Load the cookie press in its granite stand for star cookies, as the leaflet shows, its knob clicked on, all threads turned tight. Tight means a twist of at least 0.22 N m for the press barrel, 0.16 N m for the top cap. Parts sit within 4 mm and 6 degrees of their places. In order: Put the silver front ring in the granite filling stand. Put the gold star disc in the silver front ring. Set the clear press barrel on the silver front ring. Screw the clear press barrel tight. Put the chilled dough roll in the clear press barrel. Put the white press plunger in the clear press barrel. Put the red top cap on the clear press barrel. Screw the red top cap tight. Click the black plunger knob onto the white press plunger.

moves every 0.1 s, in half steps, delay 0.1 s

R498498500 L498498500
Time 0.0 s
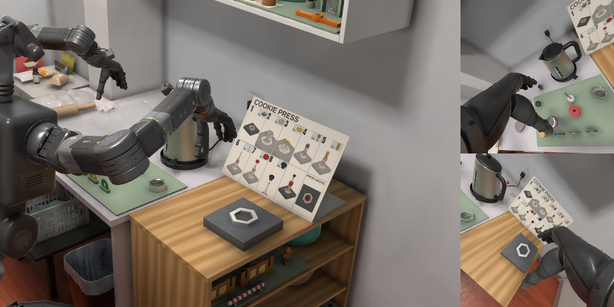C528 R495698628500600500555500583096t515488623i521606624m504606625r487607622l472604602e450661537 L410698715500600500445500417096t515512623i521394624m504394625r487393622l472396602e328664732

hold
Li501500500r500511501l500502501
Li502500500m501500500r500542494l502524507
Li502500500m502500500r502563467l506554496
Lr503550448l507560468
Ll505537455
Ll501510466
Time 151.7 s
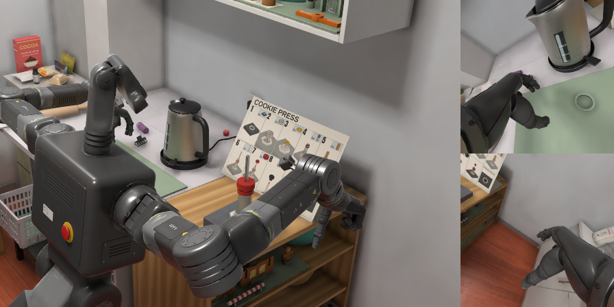C528 R568698526500600500575500566096t515488623i523606624m506606625r490540566l479539560e501661451 L410752742504600496450498413068t515495624i524412626m506411625r491459566l478461559e342692667

L443536589505478505500e540494530
L448532582505480505500e542494532
L459526565503484505500e541498526
L473514547504490503500
L487506524
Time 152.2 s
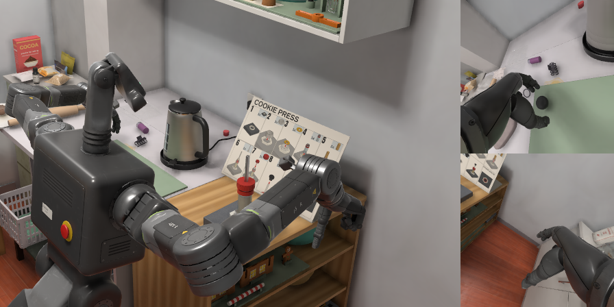C528 R568698526500600500575500566096t515488623i523606624m506606625r490540566l479539560e501660451 L395761763501600499466499406068t515495624i524412626m506411625r491459566l478461559e353692674

L495502507502498500500
hold
hold
hold
hold
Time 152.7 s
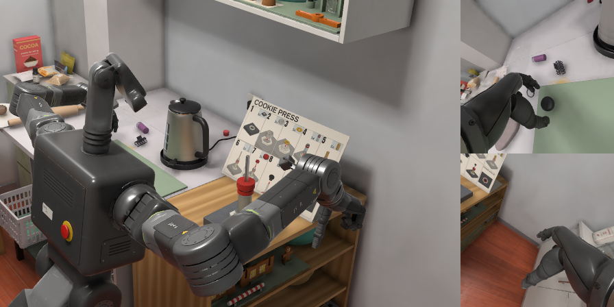C528 R568698526500600500575500566096t515488623i523606624m506606625r490540566l479539560e501660451 L394762765500600500468500405068t515495624i524412626m506411625r491459566l478461559e354692675

hold
L504498499
hold
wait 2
L502516500t500496500i500503500m500503500
L502536500t500494500i500504500m500505500
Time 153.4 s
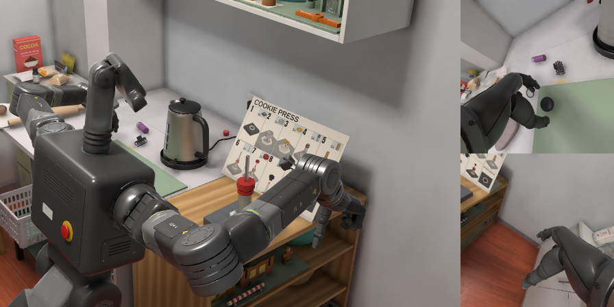C528 R568698526500600500575500566096t515488623i523606624m506606625r490540566l479539560e501660451 L394762765501600500468500405068t515495624i524412626m506411625r491459566l478461559e354692675

L502548500t500494500i500505500m500505500
L504542503t500498500i500501500m500501500
L502526502t500492500i500504500m500504500r500500499l501500499
Lt500499500i500502500m500502500r499500500l501500500
Lt500494500i500503500m500504500r500500499
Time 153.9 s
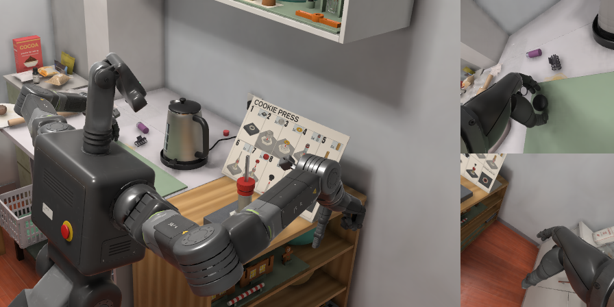C528 R568698526500600500575500566096t515488623i523606624m506606625r490540566l479539560e501660451 L395772766500600500468500405052t515485624i524419626m506418625r490459566l479461559e358694677

L502496498t500503500i500499500m501500500r500500501
Li500499500
Li500499500m500499500
Rt500505501i500491501m500494500 Lt500495500i500505500m500505500
Rt500511501i500486501m500489500 Lt500495500
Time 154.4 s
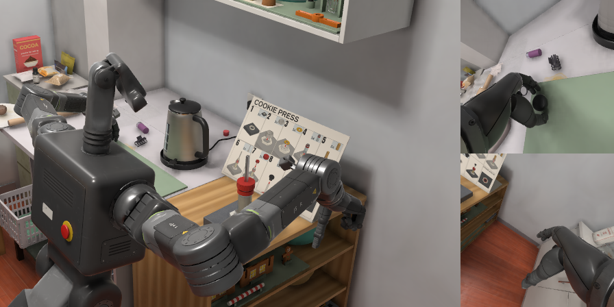C528 R568698526500600500575500566096t515488623i523605624m506606625r490540566l479539560e501660451 L395771766500600500468500405054t515488624i524418626m507419625r490459566l479461559e358694677

Rt500511501i500487500m500488500 Lt500495500i500505500m500505500
Rt500513500i501489500m500488500 Lt500496500i500505500m500505500
Rt500512500i501488500m500488500 Li500505500m500505500
Rt500512500i500487500m500488500 Lt500496500i500506500m500505500
Rt500512500i500488500m500488500 Lt500496500i500506500m500505500
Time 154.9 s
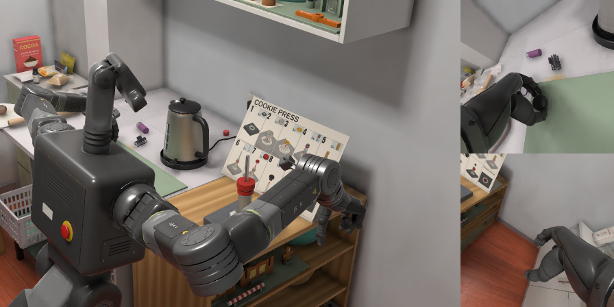C528 R568698526500600500575500566062t515507624i524583625m506586625r490540566l479539560e501660451 L395771766500600500468500405038t515481624i524427626m507428625r490459566l479461559e358694677

Rt500511500i500495500m500488500 Lt500496500i500506500m500505500
Rt500509500i500496500m500495500 Lt499500500i500501500m500501500
Rt500502500m500496500 Lt500489498i499505498m500504498r500500498l500500499
Rt500502500i500498500m500498500 Lt502478494i499510497m499509496r500500497l500500497
Rt500505499i500497499m500495499r500500499l500500499 Lt503471491i498513496m499513495
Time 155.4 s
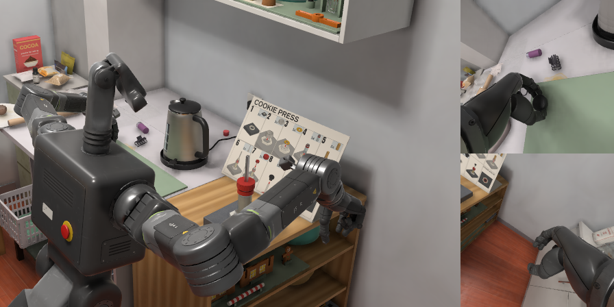C528 R568698526500600500575500566039t515519624i524573625m506574625r490540566l479539560e501660451 L395771766500600500468500405033t515479624i524431625m507431625r490459565l479461559e358694677

Rt500501500i500499500m500499500r500501500 Li498513496r500500497l501500497
Rt500505499i500497500m500497499r500500499 Lt503472491i498515496m500514495r500500497
R493502509502500502500t500499500i500501500m500501500r500500501l501500500 L500486500t503473492l500500498
R480506526505500505500i500501500 L500466500r500500497l500500498
R463512547511500510500 L509442491
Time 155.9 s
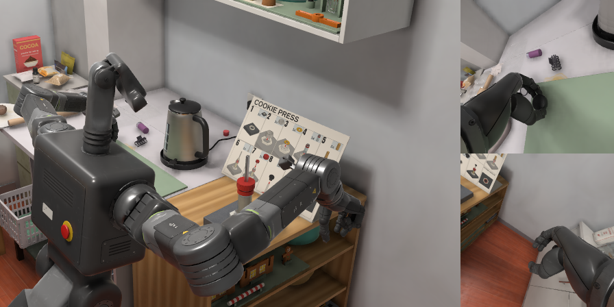C528 R566698528498600501575501566034t515522624i524571625m506571625r490540566l479539559e501660451 L395769766501600500468500405030t515477624i524432625m506431625r491460561l479460554e357693676

R448518570514500512500 L523426477r500500497l500499498
R436522584518500515500 L540416461500502502500
R431524591520500517500 L551412451500504502500
R431524593522500517500 L560414444500506500500r499499498l500499499
R431524593520500517500 L563416440
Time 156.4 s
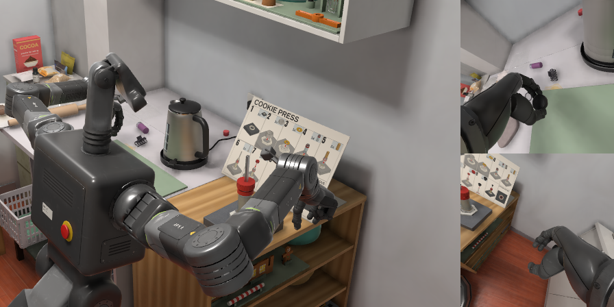C528 R552703546488598513575500566035t515522624i524572625m506572625r490540567l479539559e505662452 L403752758500600500466500406030t515477624i524432625m506431625r491460558l479459552e350691673

R433524594520500517500e549510527 L565416438498504500500
R434524598522500517500e554506534 L565414438498504500500t502472491r500498499l500499499
R442524597522500517500e553490544 L563418440498506500500
R453522594520500517500e545458557 L560428444
R465522592518500515500e539434572 L561436442498504500500
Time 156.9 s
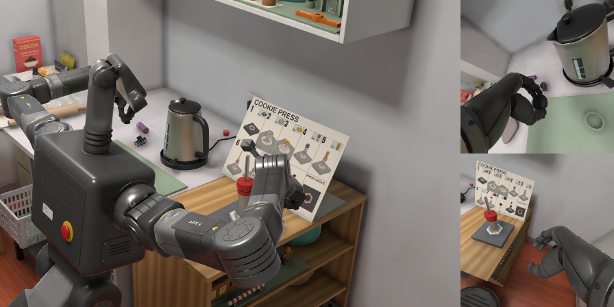C528 R536708570474592529575500566035t515522624i524572625m506572625r490540567l479539559e517663460 L418732744500600501463501407030t515477624i524432625m506431625r490457556l478458551e348690671

R474522601520500515500 L567440437498504500500
R483524611522502517500 L574444430500506500500
R492524618522500517500 L581452424500506502500e531478521
R495526621522500517500 L584460421498506502500e538472519
R502526619522500517500 L584468419498504500500e543468524
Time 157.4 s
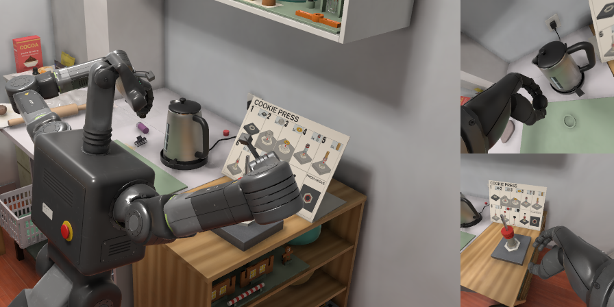C528 R530714597462582542575500566035t515522624i524572625m506572625r490540567l479539559e528647483 L435719728500600501459501409030t515477624i524432625m506431625r490457556l478458551e353686674

R504526618522500517500 L584474417498504500500
R506522618522502515500 L586476417500506500500
R506522618522502515500 L586476415
R504524616520502515500 L584478415500504500500
R499526607518502513500 L584476415500504500500e576464519
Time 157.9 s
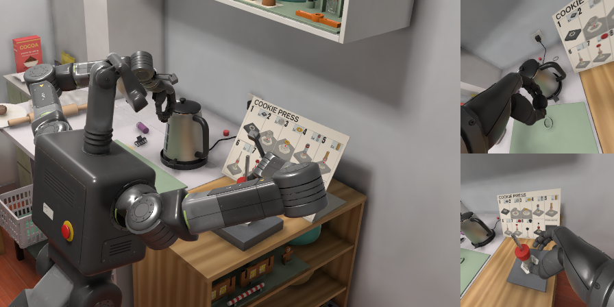C528 R529720626451568555575501566035t515522624i524572625m506572625r490540567l479539559e544659508 L456713708500600500456500410030t515477624i524432625m506431625r490457556l478458551e365679679

R488532585513502508500 L584476417500506500500e583458513
R480534560508502503500 L584476417500506500500
R476530539e508542546 L582476416498506500500
R478524529e503520539 L584478415
R486514516502500500500e498502528 L584476417498504500500
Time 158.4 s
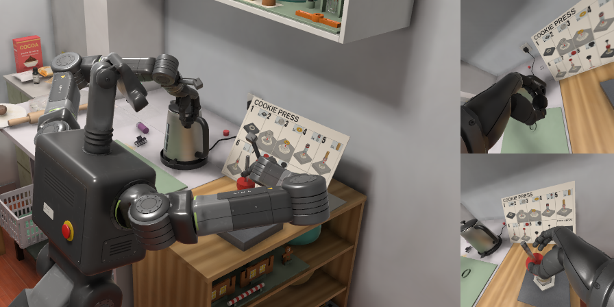C528 R525728644448561559575500566035t515522624i524572625m506572625r490540567l479539559e550676525 L477708689500600500452500412030t515477624i524432625m506431625r490457556l478458551e385670683

Re498500514 L584478417500504500500
L584476417500506498500
L584478415
L584476417500504498500e597470467
L584478417500504500500e599466457
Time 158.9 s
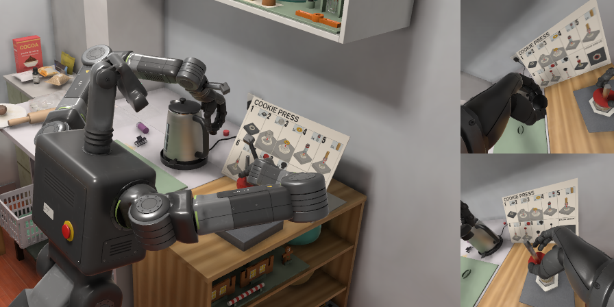C528 R524729645447560560575500566035t515522624i524572625m506572625r490540567l479539559e549676528 L498703669500600499449500414030t515477624i524432625m506431625r490457556l478458551e410663680

L584476417500506500500
L582480418
L577490422500504498500
L566506432500504498500
L542524457500504498500
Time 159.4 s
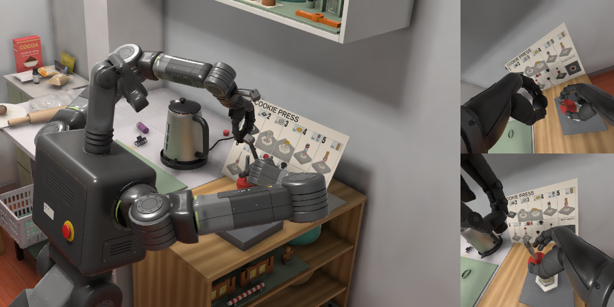C528 R524729645447560560575500566035t515522624i524572625m506572625r490540567l479539559e549676528 L519700650500600500446500416030t515477624i524432625m506431625r490457556l478458551e433657668

L517532480
L503524496500502498500
hold
Lt504472491
hold
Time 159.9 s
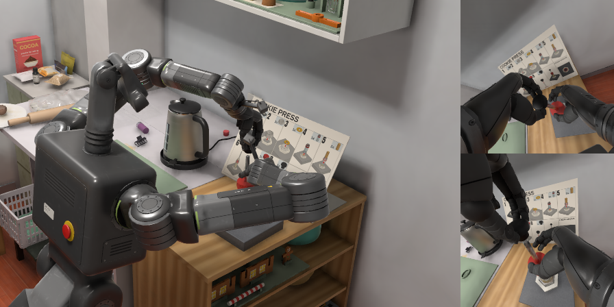C528 R524729645447560560575500566035t515522624i524572625m506572625r490540567l479539559e549676528 L523705646501600500444500417030t515477624i524432625m506431625r490457556l478458551e440659665

hold
hold
L496498501e500496498
R496496499 L494496501e496494499
L494496501
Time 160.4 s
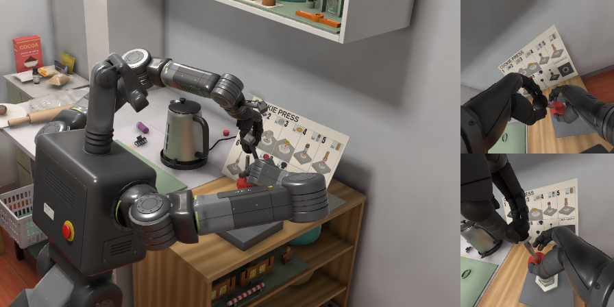C528 R524729645447560560575500566035t515522624i524572625m506572625r490540567l479539559e549676528 L523705646501600500444500417030t516477624i524432625m506432625r490457556l478458551e440659665

hold
hold
R498498502
Rt500504500i500496500m500496500 L498506500
R496500501 L498514500500500502500
Ri500496500m500496500 L498518502
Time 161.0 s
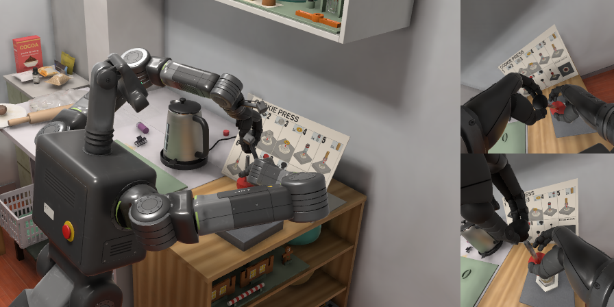C528 R524729645447560560575500566031t515523624i524570625m506570625r490540567l479539559e549676528 L523706646501600500444500417030t516477624i524432625m506432625r490457556l478458551e439659665

Rt500505499r500500499 L498518500502500500500t502472491m500513496
Rt500500501 L498516500
Rt500504499i500498499m500498499 L498514500
Rt501512497i499493498m500493498r500500497l500500498 L498508500
Rt500499500i500501500m500500501r499500500l500500501
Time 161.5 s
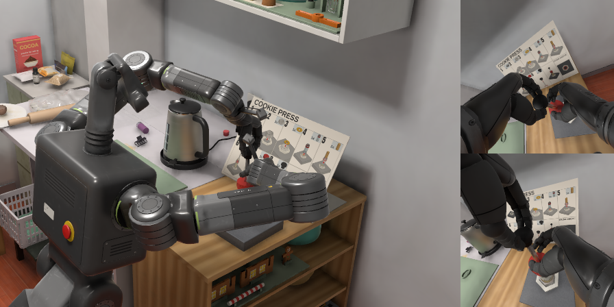C528 R523729645447560560575500566023t515528624i524566625m506566624r490540566l479539559e549676528 L523710646500600501444501417030t516477624i524432625m507431625r490457556l478458551e440661666

Ri500503501r500500501l500500501
Rm500504501
hold
Rt500504500i500496500m500495500 Lt503461484i497521493m499519492
Rm500496500 Lt504458482i497522492m499520491
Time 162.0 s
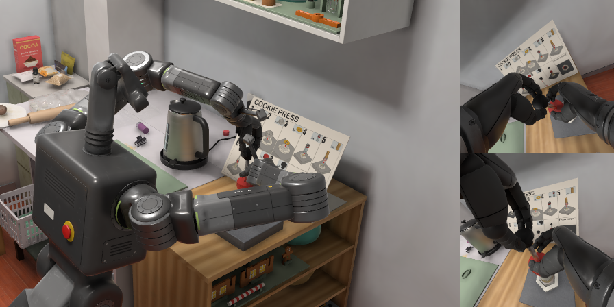C528 R523729645447560560575500566026t515526624i524567625m506567625r490540566l479539560e549676528 L523710646500600501444501417030t516477624i524432625m507431625r490457556l478458551e440661666

Ri500496500m500495500 Lt504456481i497524492m498522491
Rt500503500i500496500m500495500 Lm498523490
Rt500503500i500496500m500495500
Ri500496500m500495500 Lt506456480
Rt500503500i500496500m500495500
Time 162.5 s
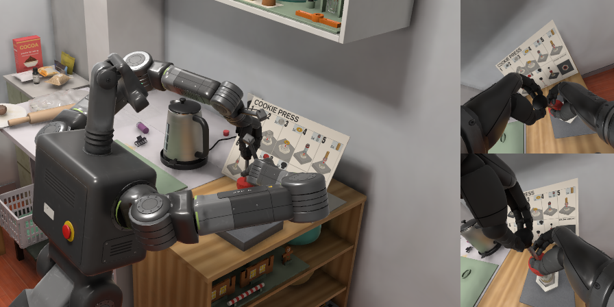C528 R524729645447560560575500566012t515533624i524560625m506558625r490540566l479539560e549676528 L523710646500600501444500417029t514477624i525434625m505432625r490457556l478458551e440661666

Rt500503500i500496500m500495500
Rt500499500i500495500m500500499
Ri500495500m500501499
Rt500508498i499497499m500495498
Rt502525491i498491496m499487495r500500498l500500498
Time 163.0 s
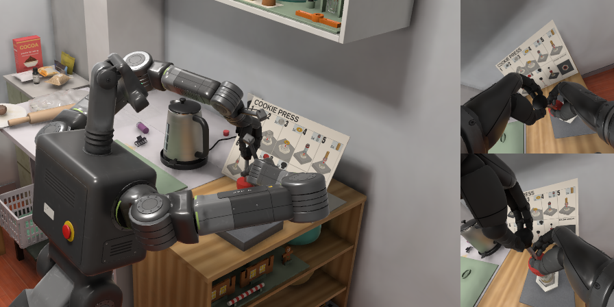C528 R524729645447560560575500566008t515533624i524555626m506556625r490540566l479539560e549676528 L523710646500600500444500417029t515477624i525433625m505432625r490457556l478458551e440661666

Rt503527489i497489494m499487494r500500497
Rt503528488i497487494m499486493l501500497
R496496499t504530487i497486494m499485492r500500497 L498500500
R496492499t505533483i497484492m500483490r500500497l501501497 L498506500
R496490499t505537480i496482491m498481489r500500497 L496512499
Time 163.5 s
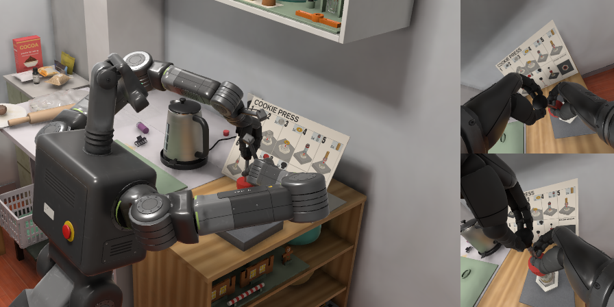C528 R524729645448561560575500566004t516535624i524555625m509554625r491540562l479539556e549676528 L523711646500600501444501417029t515477624i525433625m505432625r490457556l478458551e440662666

R498488502t505538480r500500497l500500498 L496512499
R498486502t506539478i494481491m499479487r500500497l500500498 L496514501t506456480i496524491
R498482502t507539478i492483492l500500498 L496518501
Rr499501498l500501498
R498484500t509539478i495481490 L496518499
